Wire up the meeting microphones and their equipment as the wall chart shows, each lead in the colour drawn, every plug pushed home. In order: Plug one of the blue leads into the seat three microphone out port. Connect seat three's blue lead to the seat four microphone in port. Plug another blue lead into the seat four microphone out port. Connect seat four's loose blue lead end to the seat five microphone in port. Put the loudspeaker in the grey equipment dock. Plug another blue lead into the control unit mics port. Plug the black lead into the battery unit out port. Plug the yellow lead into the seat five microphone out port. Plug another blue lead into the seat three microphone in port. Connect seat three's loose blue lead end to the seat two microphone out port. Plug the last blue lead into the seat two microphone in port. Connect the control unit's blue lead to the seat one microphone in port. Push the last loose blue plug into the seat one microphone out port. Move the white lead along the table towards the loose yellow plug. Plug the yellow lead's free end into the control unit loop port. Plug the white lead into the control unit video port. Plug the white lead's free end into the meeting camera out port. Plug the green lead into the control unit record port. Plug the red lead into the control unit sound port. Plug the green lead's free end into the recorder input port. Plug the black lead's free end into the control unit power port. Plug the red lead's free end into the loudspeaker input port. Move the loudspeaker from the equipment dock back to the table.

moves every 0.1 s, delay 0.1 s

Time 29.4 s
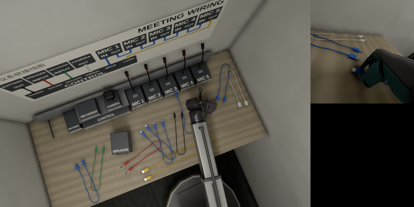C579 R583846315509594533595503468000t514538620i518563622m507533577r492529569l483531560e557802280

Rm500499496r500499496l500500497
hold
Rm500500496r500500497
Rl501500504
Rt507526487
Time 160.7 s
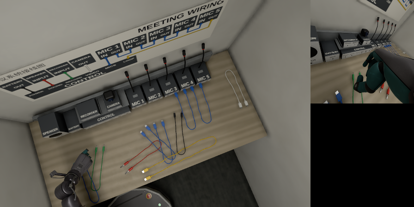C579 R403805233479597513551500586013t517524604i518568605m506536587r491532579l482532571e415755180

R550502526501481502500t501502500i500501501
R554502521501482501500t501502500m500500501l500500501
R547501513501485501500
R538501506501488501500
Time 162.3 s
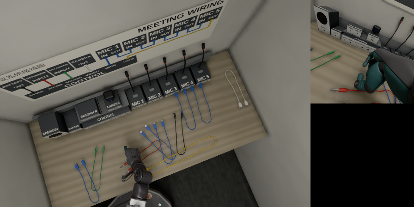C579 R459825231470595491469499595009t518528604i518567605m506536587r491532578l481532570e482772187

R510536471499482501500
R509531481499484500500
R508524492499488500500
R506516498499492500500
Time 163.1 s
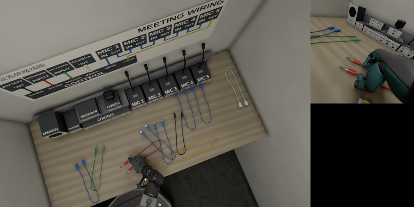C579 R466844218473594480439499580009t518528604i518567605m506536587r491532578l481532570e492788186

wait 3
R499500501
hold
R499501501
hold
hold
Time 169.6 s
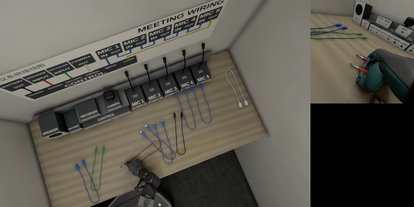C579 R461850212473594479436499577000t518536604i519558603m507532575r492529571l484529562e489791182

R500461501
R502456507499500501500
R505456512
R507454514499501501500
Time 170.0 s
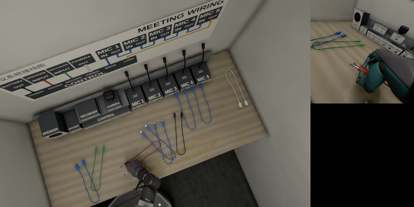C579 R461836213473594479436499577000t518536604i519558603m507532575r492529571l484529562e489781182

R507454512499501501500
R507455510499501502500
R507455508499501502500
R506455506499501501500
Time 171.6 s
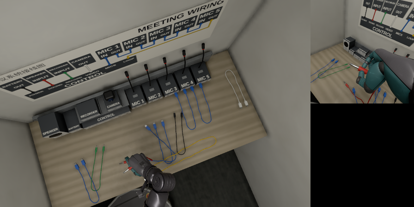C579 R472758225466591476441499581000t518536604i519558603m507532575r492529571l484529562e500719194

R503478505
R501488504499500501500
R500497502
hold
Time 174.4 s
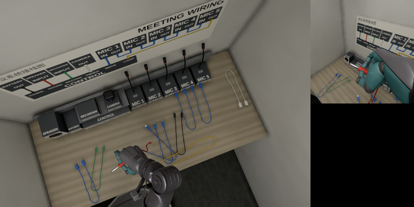C579 R468707232460587472441499581000t518536604i519558603m507532575r492529571l484529562e500677205

hold
hold
hold
hold
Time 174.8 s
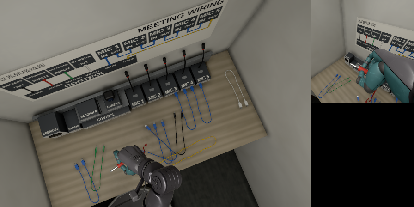C579 R468706232459587472441499581000t518536604i519558603m507532575r492529571l484529562e500677205

hold
hold
hold
hold
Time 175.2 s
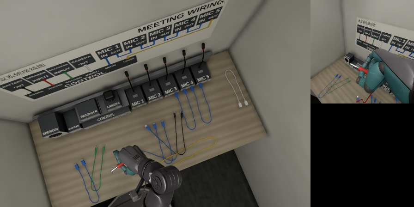C579 R468706232459587472441499581000t518536604i519558603m507532575r492529571l484529562e500677205

hold
hold
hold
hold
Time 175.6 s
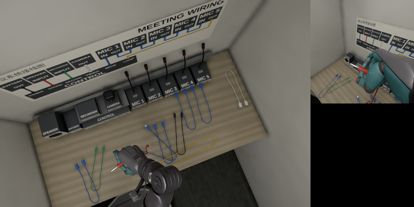C579 R468706232459587472441499581000t518536604i519558603m507532575r492529571l484529562e500677205

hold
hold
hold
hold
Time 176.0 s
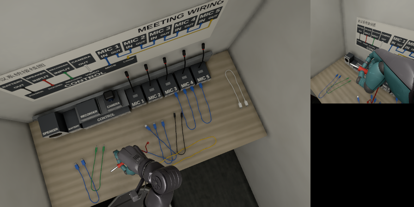C579 R468706232459587472441499581000t518536604i519558603m507532575r492529571l484529562e500677205

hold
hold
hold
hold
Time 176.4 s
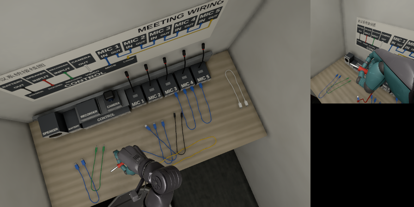C579 R468706232459587472441499581000t518536604i519558603m507532575r492529571l484529562e500677205

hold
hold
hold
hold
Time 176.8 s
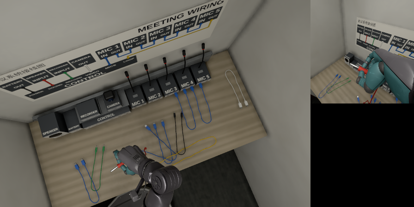C579 R468706232459587472441499581000t518536604i519558603m507532575r492529571l484529562e500677205

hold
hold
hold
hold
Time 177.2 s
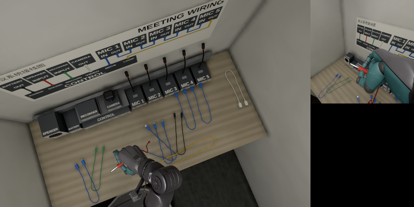C579 R468706232459587472441499581000t518536604i519558603m507532575r492529571l484529562e500677205

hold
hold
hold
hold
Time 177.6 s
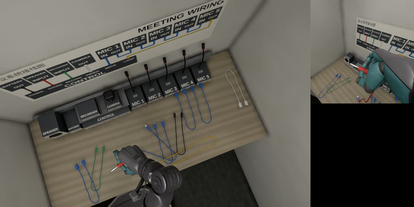C579 R468706232459587472441499581000t518536604i519558603m507532575r492529571l484529562e500677205

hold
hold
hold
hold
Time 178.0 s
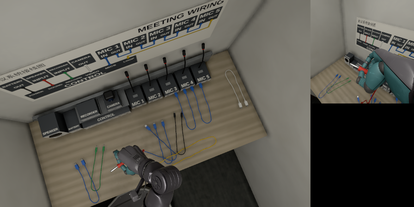C579 R468706232459587472441499581000t518536604i519558603m507532575r492529571l484529562e500677205

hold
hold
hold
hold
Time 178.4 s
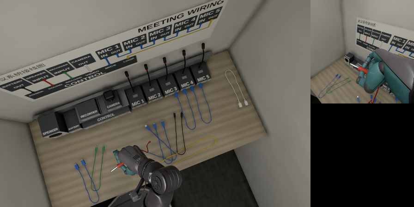C579 R468706232459587472441499581000t518536604i519558603m507532575r492529571l484529562e500677205

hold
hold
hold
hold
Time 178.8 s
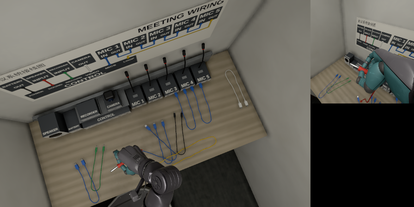C579 R468706232459587472441499581000t518536604i519558603m507532575r492529571l484529562e500677205

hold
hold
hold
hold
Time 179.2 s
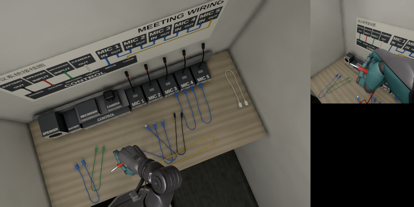C579 R468706232459587472441499581000t518536604i519558603m507532575r492529571l484529562e500677205

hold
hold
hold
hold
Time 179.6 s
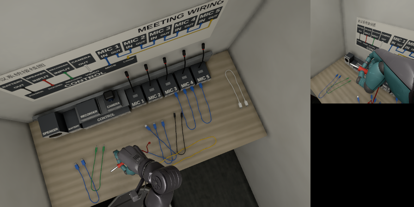C579 R468706232459587472441499581000t518536604i519558603m507532575r492529571l484529562e500677205

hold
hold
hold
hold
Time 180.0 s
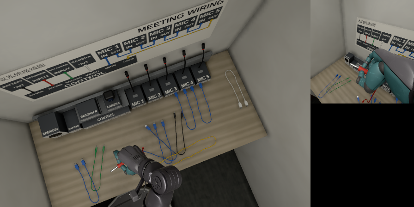C579 R468706232459587472441499581000t518536604i519558603m507532575r492529571l484529562e500677205

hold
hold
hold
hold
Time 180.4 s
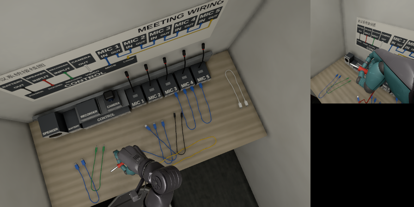C579 R468706232459587472441499581000t518536604i519558603m507532575r492529571l484529562e500677205

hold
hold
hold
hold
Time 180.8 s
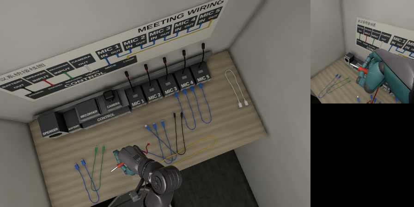C579 R468706232459587472441499581000t518536604i519558603m507532575r492529571l484529562e500677205

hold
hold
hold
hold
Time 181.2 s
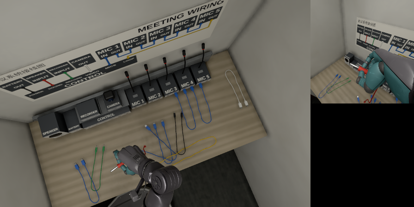C579 R468706232459587472441499581000t518536604i519558603m507532575r492529571l484529562e500677205

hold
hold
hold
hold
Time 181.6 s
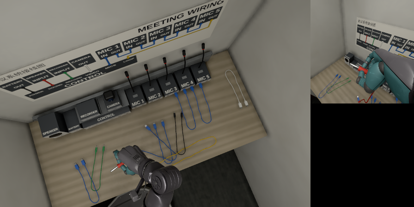C579 R468706232459587472441499581000t518536604i519558603m507532575r492529571l484529562e500677205

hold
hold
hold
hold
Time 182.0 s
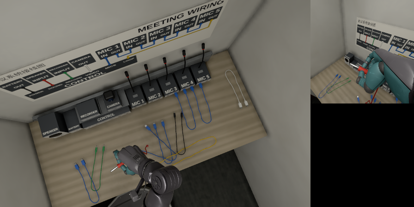C579 R468706232459587472441499581000t518536604i519558603m507532575r492529571l484529562e500677205

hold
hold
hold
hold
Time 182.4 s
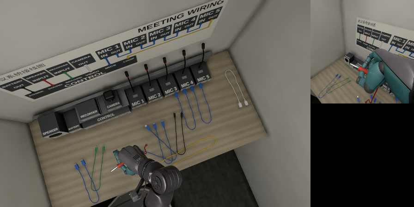C579 R468706232459587472441499581000t518536604i519558603m507532575r492529571l484529562e500677205

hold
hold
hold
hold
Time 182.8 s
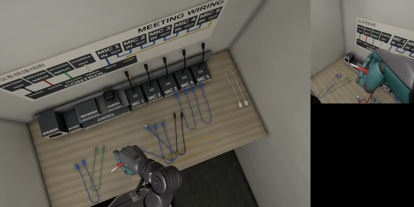C579 R468706232459587472441499581000t518536604i519558603m507532575r492529571l484529562e500677205

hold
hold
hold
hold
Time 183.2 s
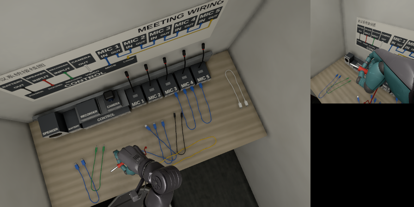C579 R468706232459587472441499581000t518536604i519558603m507532575r492529571l484529562e500677205

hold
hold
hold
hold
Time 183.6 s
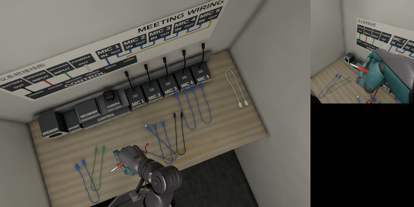C579 R468706232459587472441499581000t518536604i519558603m507532575r492529571l484529562e500677205

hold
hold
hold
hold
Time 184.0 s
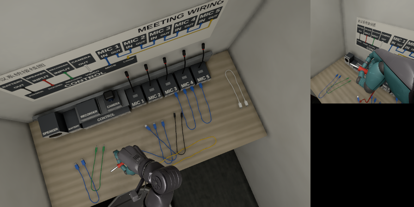C579 R468706232459587472441499581000t518536604i519558603m507532575r492529571l484529562e500677205

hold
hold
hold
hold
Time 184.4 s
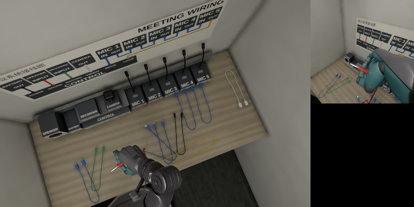C579 R468706232459587472441499581000t518536604i519558603m507532575r492529571l484529562e500677205

R488508496498499502500
R476516491497498503500
R470519488497497503500
R470519488498497503500
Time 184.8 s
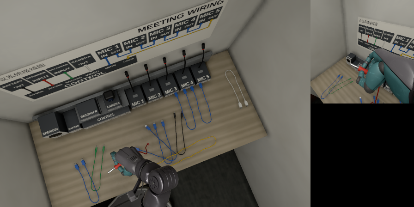C579 R463709230458585469440500580000t518536604i519558603m507532575r492529571l484529562e497680204

R471519488497497503500
R471519488497497503500
R471518489497497503500
R471519488497497504500
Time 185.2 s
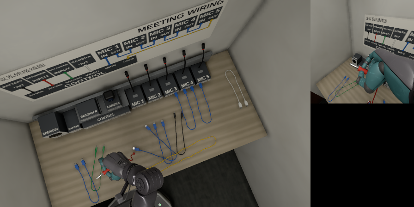C579 R449718224456582463436500577000t518536605i519557603m507532575r492529571l484529562e486691200

R470519488497498504500
R470519488498498503500
R471519488498497503500
R471519488497497503500
